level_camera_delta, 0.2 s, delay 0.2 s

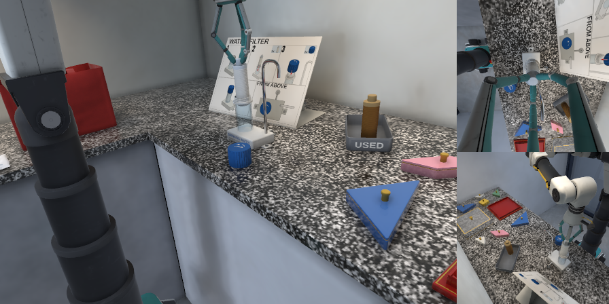R 16 135 923, 4 100 2, 100 -4 6, 16, tips 0 -13 198, 13 7 199, -13 9 199. Base. Camera 377, -4 41 91, 100 10 0

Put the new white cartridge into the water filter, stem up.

R500568501500500500485t500514495i479489491m520488491 B500500500
